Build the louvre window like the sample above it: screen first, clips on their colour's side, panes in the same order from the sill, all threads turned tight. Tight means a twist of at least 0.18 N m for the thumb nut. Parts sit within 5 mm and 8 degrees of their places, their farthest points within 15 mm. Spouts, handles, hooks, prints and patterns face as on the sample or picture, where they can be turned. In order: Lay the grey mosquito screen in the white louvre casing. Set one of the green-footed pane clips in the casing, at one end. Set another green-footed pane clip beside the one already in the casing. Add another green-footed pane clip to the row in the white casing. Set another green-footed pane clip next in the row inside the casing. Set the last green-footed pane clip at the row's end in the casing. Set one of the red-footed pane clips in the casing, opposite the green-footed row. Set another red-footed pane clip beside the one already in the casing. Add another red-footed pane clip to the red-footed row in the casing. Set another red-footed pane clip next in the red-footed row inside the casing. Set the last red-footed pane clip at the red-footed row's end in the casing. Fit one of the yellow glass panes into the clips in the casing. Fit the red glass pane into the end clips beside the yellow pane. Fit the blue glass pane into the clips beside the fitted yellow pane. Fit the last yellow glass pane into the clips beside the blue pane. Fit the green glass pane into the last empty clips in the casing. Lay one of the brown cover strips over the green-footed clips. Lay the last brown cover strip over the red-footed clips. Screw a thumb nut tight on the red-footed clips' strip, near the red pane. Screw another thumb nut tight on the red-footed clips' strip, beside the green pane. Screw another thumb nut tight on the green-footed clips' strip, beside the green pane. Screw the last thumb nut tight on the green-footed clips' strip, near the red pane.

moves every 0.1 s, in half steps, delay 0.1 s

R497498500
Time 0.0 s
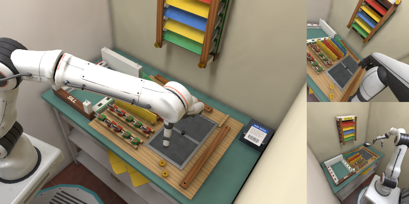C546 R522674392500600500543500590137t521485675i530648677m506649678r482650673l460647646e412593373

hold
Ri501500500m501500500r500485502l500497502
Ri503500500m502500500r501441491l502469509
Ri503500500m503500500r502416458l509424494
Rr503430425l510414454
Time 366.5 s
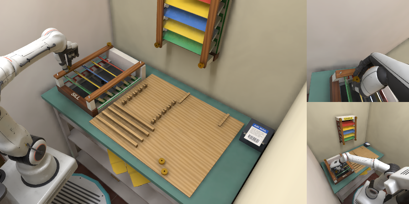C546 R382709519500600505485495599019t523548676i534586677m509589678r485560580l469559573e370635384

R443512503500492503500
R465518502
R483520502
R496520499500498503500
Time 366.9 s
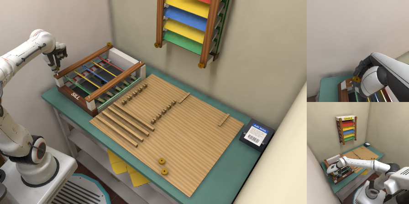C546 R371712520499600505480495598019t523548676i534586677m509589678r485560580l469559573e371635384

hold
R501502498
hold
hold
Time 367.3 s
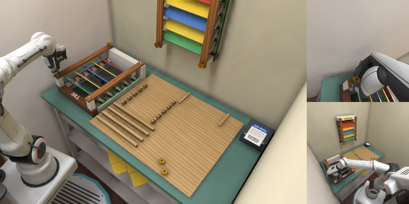C546 R370714520498600505480495598019t523548676i534586677m509589678r485560580l469559573e371635384

hold
Rt499515495i499495499m500490496
hold
R503500500
hold
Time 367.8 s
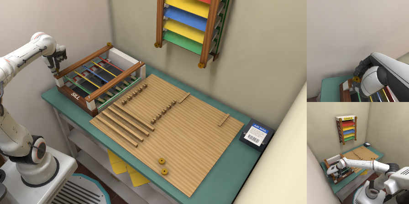C546 R370714520498600505480495598019t522548676i534586677m509590678r485560580l469559573e371635384

hold
R501498498
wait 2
R501502498
R503506497
R503508497500502500500
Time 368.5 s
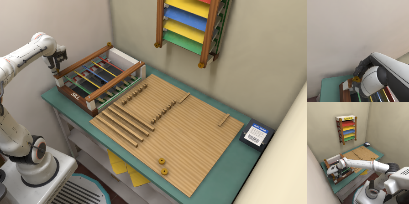C546 R371715520498600505480495598019t522548676i534586677m509590678r485560580l469559573e371635385

R504506498500504500500
R503502500500506500500
R500502503
R499502502500504500500
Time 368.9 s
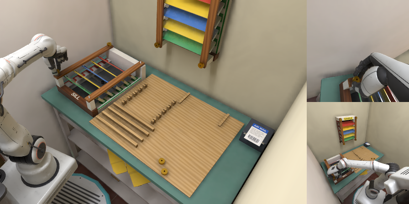C546 R371716520498600505483495598019t522548676i534586677m509589678r485560580l469559573e371635385

R496502499500504500500
R497502495500504500500
R501502496500506500500
R504500495
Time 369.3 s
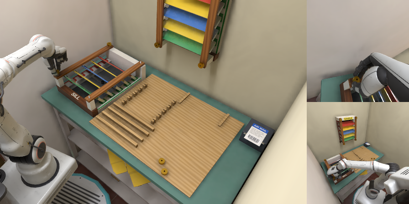C546 R370716520498600505486495599019t522548676i534586677m509590678r485560580l469559573e371635384

R504500498500504500500
R503502500500504500500
R501504498500504500500t501515496m499489496
hold
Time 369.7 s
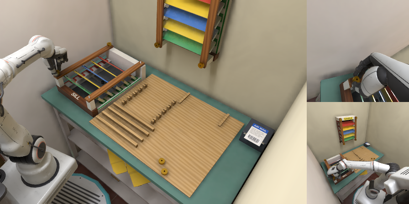C546 R371717520498600505489495599019t522548675i534586677m509590678r485560580l469559573e371635384

hold
hold
R501504498500508500500
R501508498500518500500
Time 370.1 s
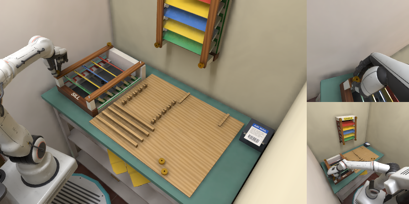C546 R371717520498600505490495599019t522548676i534586677m509590678r485560580l469559573e371635384

R500506497500524500500
R501504498500528500500
R501504498498528499500
R501504498500528497500
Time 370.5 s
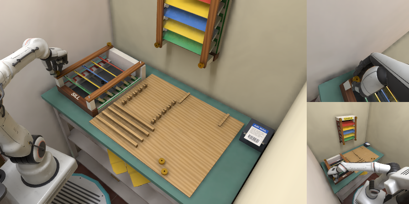C546 R370718520499600505512495599019t523548676i534587677m509590678r485560580l469559573e373636382

R501504498500526500500
R501504498500520500500
R501504498498512499500
R503504497498504499500
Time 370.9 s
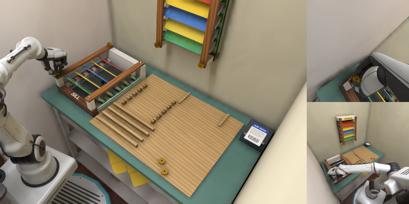C546 R370718520500600506526494596019t523548676i534587677m509590678r485560580l469559573e374636382

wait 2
Rt500507498i499497499m500494498
Rt499500500i500499500m500499500
Rt500499500i500501500m500501500
Rt500498500i500502500m500502500
Rt500498500i500502500m500502500
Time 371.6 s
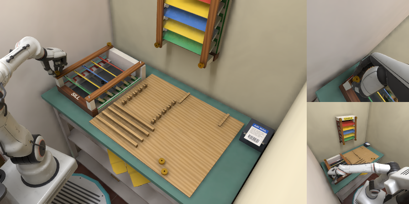C546 R370718520500600505526495596022t523547676i534588678m509591678r485560580l469559573e374636382

Rt500498500i500502500m500502500
hold
Rm500500499
R504498501503502505500m500498500
R506496502510506513500r501500500l499500500
